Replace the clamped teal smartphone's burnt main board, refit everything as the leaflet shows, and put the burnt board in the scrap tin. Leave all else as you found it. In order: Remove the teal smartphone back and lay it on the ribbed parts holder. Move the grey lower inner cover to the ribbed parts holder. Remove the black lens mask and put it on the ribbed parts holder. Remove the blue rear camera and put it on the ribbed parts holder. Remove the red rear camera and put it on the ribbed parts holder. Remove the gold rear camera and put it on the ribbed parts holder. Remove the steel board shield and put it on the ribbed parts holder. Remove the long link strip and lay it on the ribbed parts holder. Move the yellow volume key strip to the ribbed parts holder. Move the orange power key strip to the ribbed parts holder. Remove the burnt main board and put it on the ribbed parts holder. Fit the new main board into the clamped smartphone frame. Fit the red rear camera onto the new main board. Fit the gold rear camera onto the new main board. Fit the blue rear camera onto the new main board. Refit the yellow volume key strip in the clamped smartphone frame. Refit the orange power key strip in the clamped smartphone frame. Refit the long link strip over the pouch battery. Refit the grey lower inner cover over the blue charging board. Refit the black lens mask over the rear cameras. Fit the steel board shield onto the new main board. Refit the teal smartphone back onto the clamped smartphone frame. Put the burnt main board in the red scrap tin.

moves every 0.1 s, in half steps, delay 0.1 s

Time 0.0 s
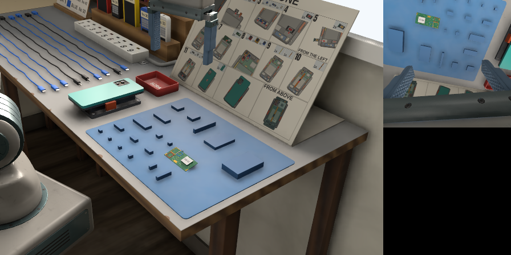C531 R498583455500600500417500555110e417511423

hold
R493502507500502500500
R481504518500506500476
R463510532500510500500
R448516544500512500500
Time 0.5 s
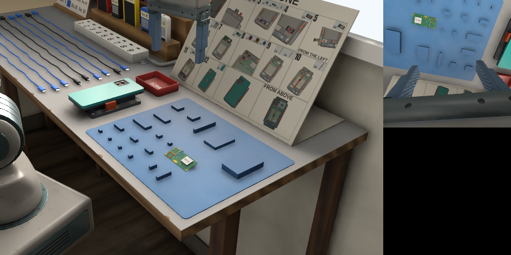C531 R496584457500600500418500558086e416511423

R439526553500512500500
R435532558500510500500
R433540559500510500500
R433544559502512499500
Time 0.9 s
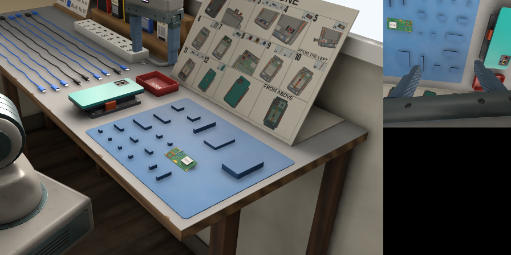C531 R483589468500600499423500564086e412511422

R433548559503512501500
R435552558501512502500
R436556559501512502500
R434558560500512500500
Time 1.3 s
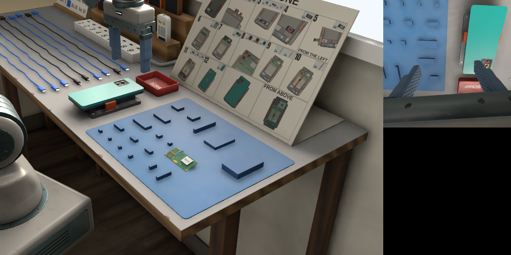C531 R469600480500600500429500570086e410511422

R437556554500512500500
R444552546500512500500
R459542536503510501500
R473528525503506501500
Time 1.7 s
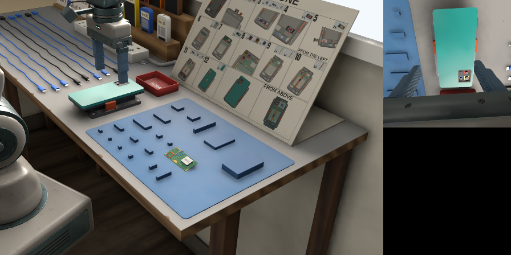C531 R457611491500600499435501576086e414511426

R484514513501504502500
R493506504
R498502501500500500500
hold
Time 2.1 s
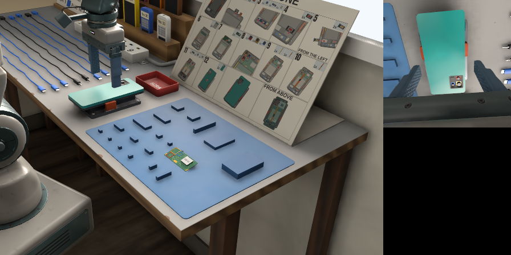C531 R454614493500600500437500578086e416511428

hold
hold
R501518494
R502534492
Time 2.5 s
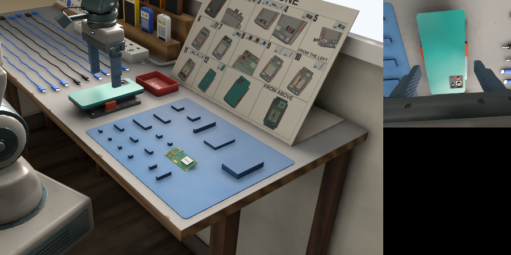C531 R454614493500600500437500578086e416511428

R502536492500502500500
R501528497
R500518500
R500512500
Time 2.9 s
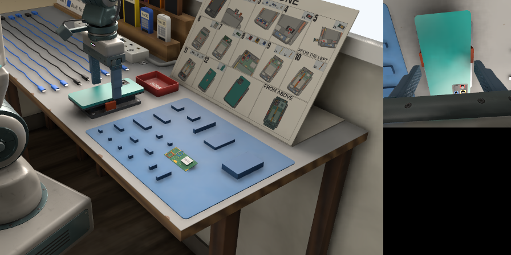C531 R455621492500600500438500578086e418511429

R500506500
hold
hold
R500498500500500500490
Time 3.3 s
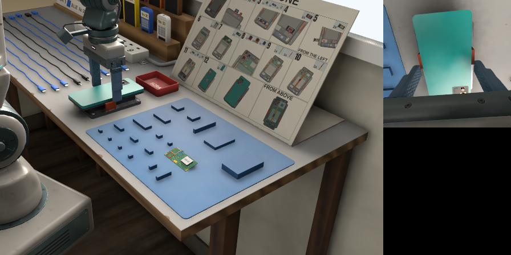C531 R455622492500600500438500578086e419512430

hold
hold
hold
R500500500500500500460
R500500500500500500460
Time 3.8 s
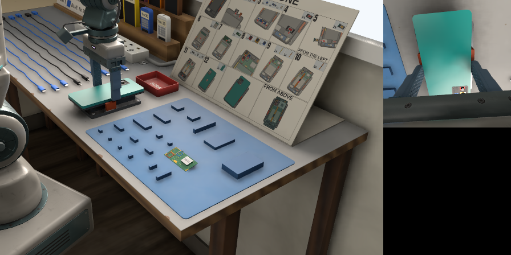C531 R455622492500600500438500578076e419512430

R500500500500500500490
R500500500500500500490
R500500500500500500490
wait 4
R500496500
R500492500
R500488500
R499486498
R500490500
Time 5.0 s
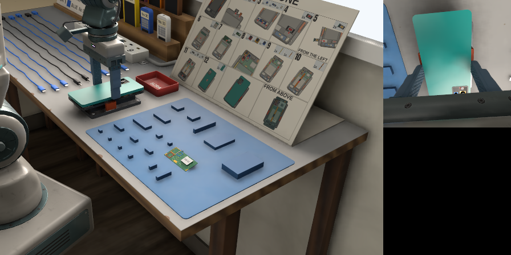C531 R454621492500600500438500578075e418512430

R503488498
R517486486
R534488472
R557490452
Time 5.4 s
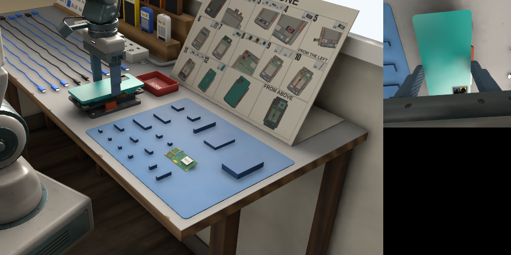C531 R456618491500600500438500578075e417511428

R575492439
R584494428
R586498426
R587500425
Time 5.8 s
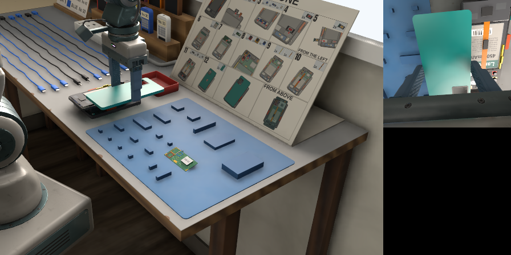C531 R469616480500600500438499578075e417511426

R588500427
R587500425
R587500425
R587500425
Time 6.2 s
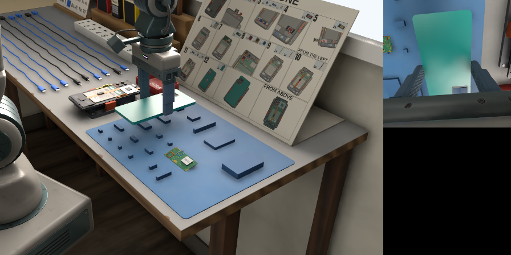C531 R487616464499600500438499578075e423512427

R588500427
R588500427
R588500427
R586502426
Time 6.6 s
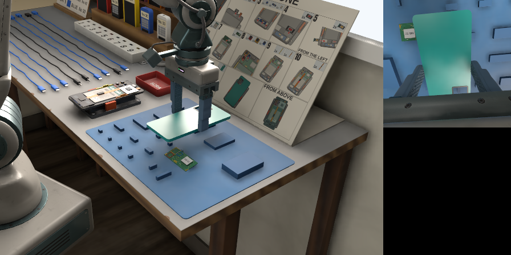C531 R505616449500600500438499578075e433513428

R584506428e564518489
R578516434
R566526444
R547528462
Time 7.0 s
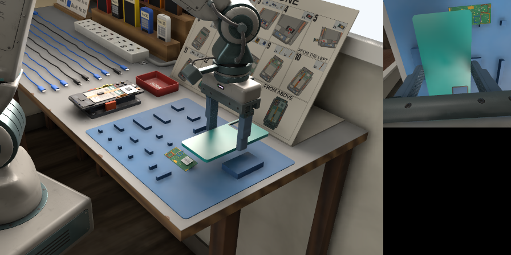C531 R522618434499600500438499578075e446517426

R529520476
R514510488
hold
hold
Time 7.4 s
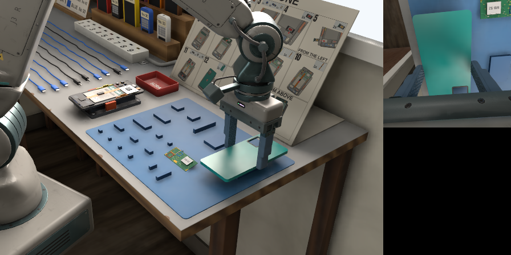C531 R530622429500600500438500578075e453520425

hold
hold
R496512501
R494522502
R496522501
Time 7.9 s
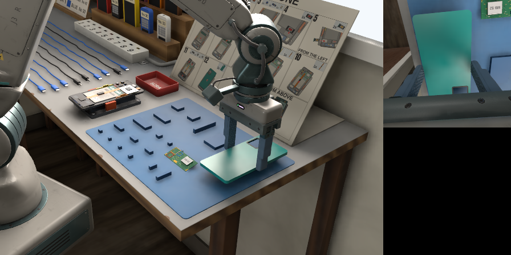C531 R529624429500600500438500578075e454520425

R498514501
R500508500
hold
hold
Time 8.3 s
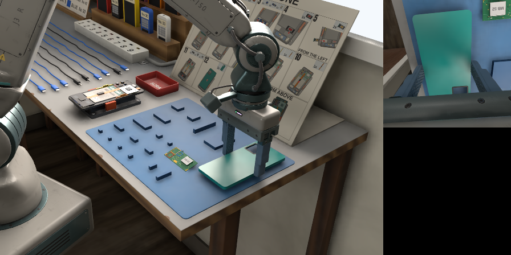C531 R529626429500600500438500578075e455520426

R500500500500500500511
hold
hold
hold
R500494500
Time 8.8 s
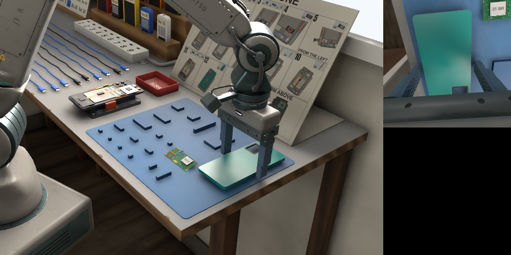C531 R529626429500600500438500578086e455520426

R500484500
R490474507
R472468516
R447466533500500500488
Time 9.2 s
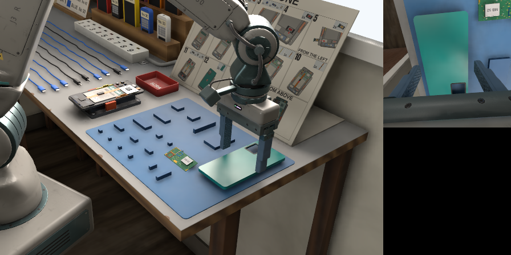C531 R528623430500600500438500578086e453519426

R424468545
R408478556
R401490561
R399498562
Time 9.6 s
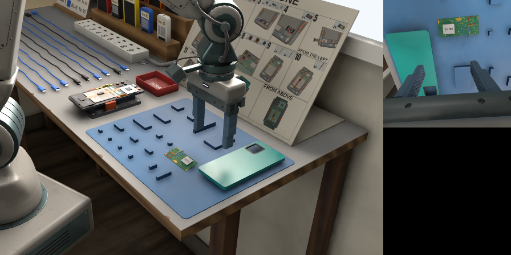C531 R512617439500600500438500578074e439515426

R399500562
R399498562
R398500563
R398500563
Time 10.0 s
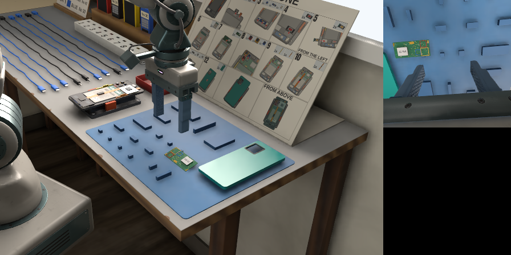C531 R491617452501600500438500578074e423512425

R399500562
R399500562
R399500562
R398500563
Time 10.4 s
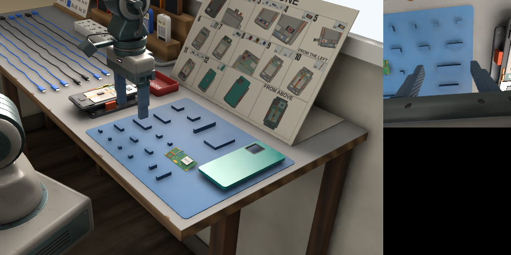C531 R470617465501600500438501578074e411511422

R398500563
R406502560
R416506554
R434510541
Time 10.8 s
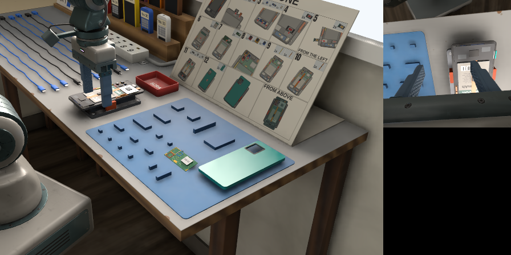C531 R450618477501600500438501578074e403512419

R455508530
R475504517501498502500
R491502508
hold
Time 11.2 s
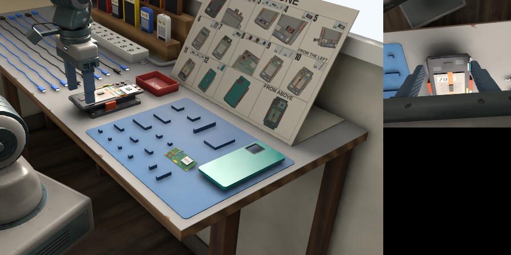C531 R442619482500600500438501578074e403512419

hold
hold
hold
R500508500
R500516500
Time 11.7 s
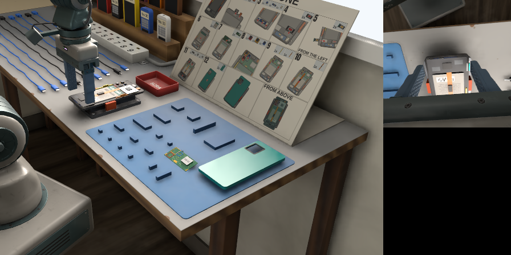C531 R442619482500600500437500578074e404512419

R500518500
R501512502
hold
hold
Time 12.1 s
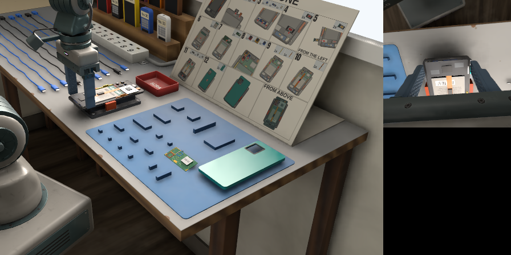C531 R442622482500600500437500578074e406512421

hold
R502500499500502500494
hold
hold
R500500500
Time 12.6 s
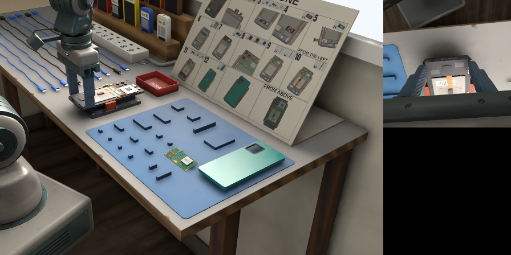C531 R442622482500600500438500578068e406512421

R500500500500500500489
hold
hold
hold
R500498500
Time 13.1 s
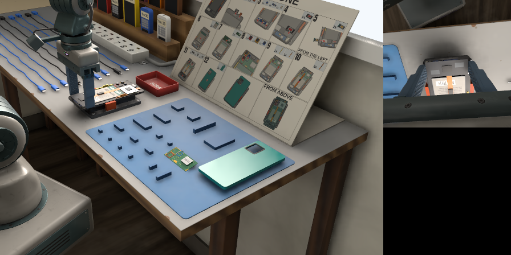C531 R442622482500600500438500578067e406512421

R500496500
R500494500
R500494500
hold
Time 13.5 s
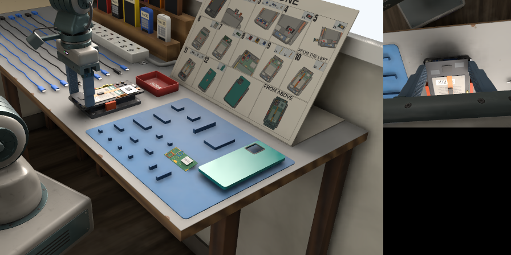C531 R442622482500600500438500579067e405512421

hold
hold
hold
R500490500
R502484499
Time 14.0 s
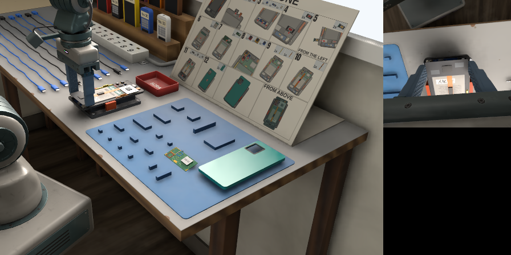C531 R442621482500600500438500578067e405512420

R518482495
R539486493
R567488489
R587490486
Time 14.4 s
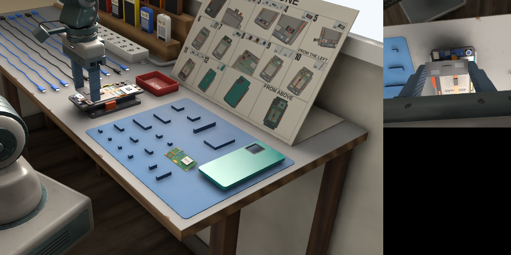C531 R447618481500600500438500578067e404512420

R599492483
R602498483
R602504483
R602510483
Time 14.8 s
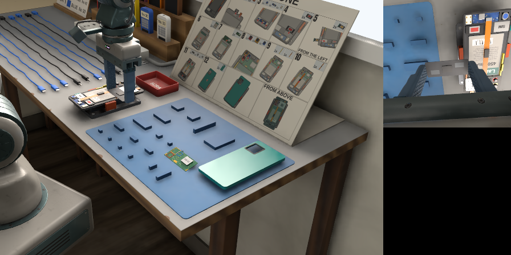C531 R467617478499600500438500578067e413511424

R590522484
R577532485
R554530491
R536522496
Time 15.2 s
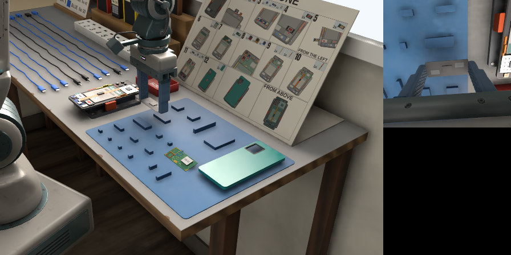C531 R485621475499600500438500578067e426512430

R516512499
hold
hold
hold
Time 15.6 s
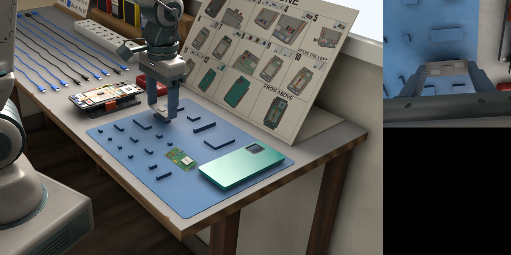C531 R488624474500600500438500578067e431513432

hold
R502512499
R502522499500498500500
R502522499
R500514500
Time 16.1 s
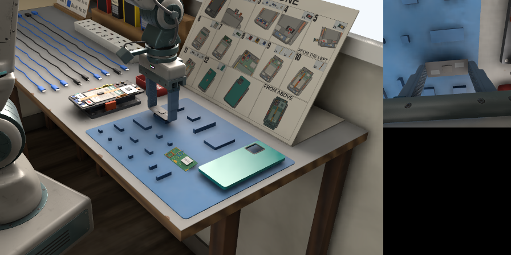C531 R488626474500600500438500578067e432513433

R500506500
hold
hold
R500500500500500500510
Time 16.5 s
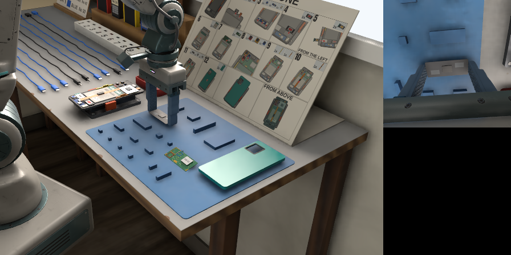C531 R488627474500600500437500578067e433514433

R500498500500500500507
R500488500
R498480501500502500500
R496478505500514500500
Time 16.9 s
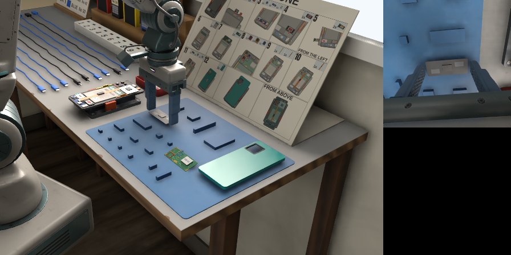C531 R488626474500600500437500578074e433514433

R491482511500524500465
R485480517500534500500
R478476522498538501500
R476476525498538501500
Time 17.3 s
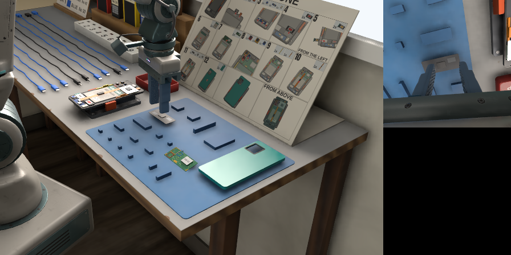C531 R486622477500600500453500588039e430513432

R476478528500538500500
R476484528500538500500
R476488528500540500500
R476494528498540501500
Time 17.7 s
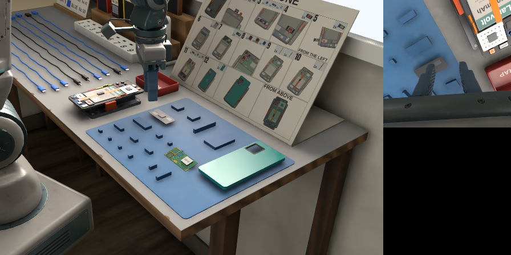C531 R481618482500600499479501598039e426512432

R476498528498538501500
R476500528500538500500
R476500528500538500500
R474500527500538500500
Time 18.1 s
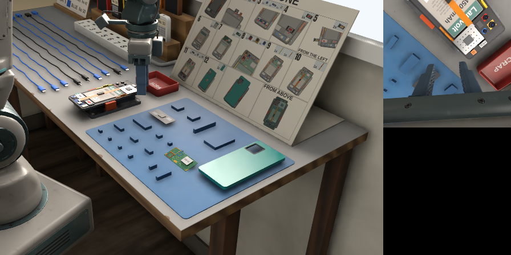C531 R476617488500600498507502600039e426513433

R476500528500540500500
R476500528500540500500
R476502528498538501500
R476504528499538503500
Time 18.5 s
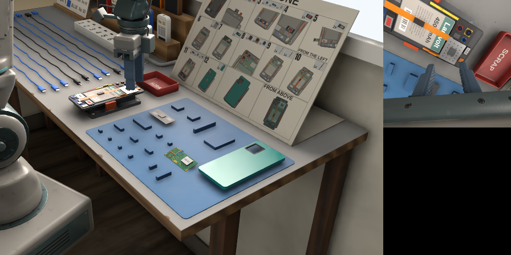C531 R471617494499600498534502594039e426513434

R476504528501538502500
R476502528500540500500
R476504525500540500500
R479506523500538500500
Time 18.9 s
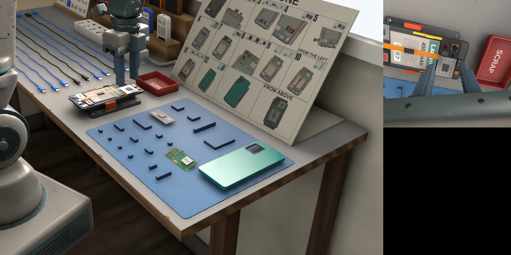C531 R465618500498600498559503581039e427513437

R482506519500536500500e510502508
R487504516498530501500
R492502510498522501500
R496500505500512500500
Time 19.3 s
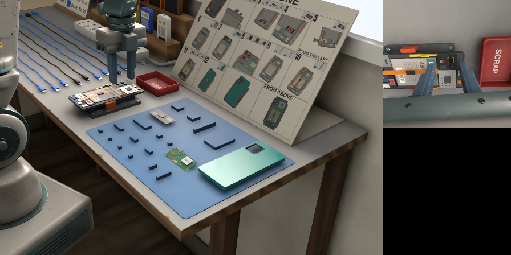C531 R462619504497600498576504565039e429514439

R498500501
hold
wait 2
R500508500
R500516500500498500500
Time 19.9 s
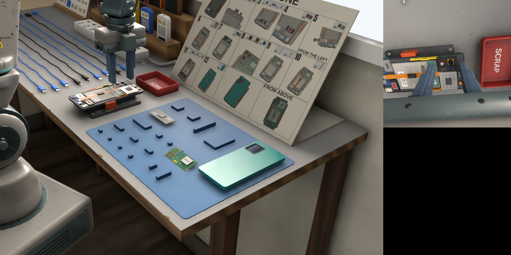C531 R462619504498600498578503562039e429514439

R500518500
R500512500
hold
R500502500
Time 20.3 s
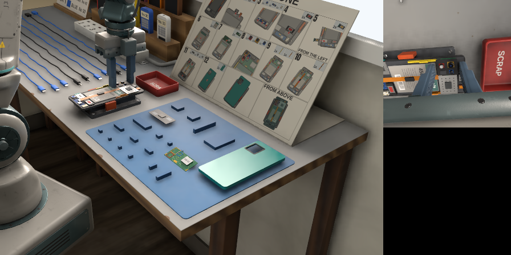C531 R462622504498600498578503563039e430514440

R500500500500500500496
hold
R500500500500500500489
R500500500
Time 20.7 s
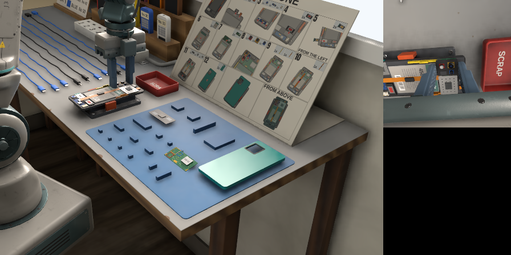C531 R462622504497600498578503563035e430514440

hold
R500498500
R500496500
R500492500
R500492500
hold
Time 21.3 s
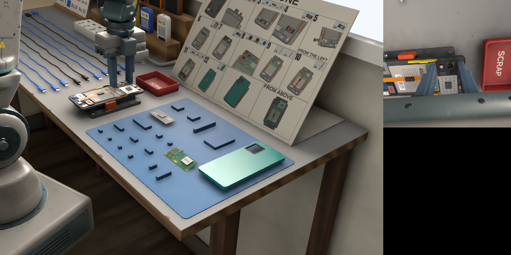C531 R462621504497600498578503563033e430514440

hold
hold
R500490500
R503482498
R518480488
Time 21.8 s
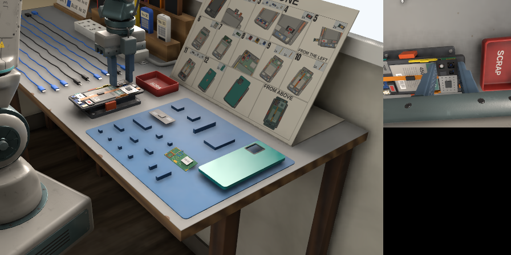C531 R462621504497600498578503563033e429514440

R537486476
R563488461
R584490446
R596494439
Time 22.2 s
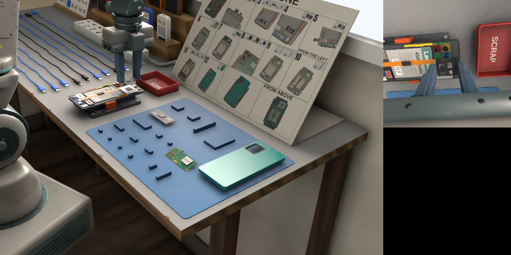C531 R469617499497600498578503563033e429513437

R598498435
R598502435
R597506436
R589520443
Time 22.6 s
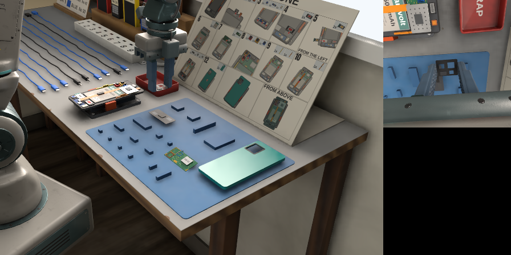C531 R489616487497600498578504563033e434514436

R576532452
R554534466
R533524478
R515512490
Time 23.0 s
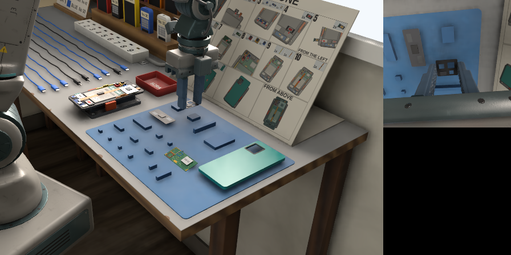C531 R504622477497600498578504563033e443517437

hold
hold
hold
R498512501
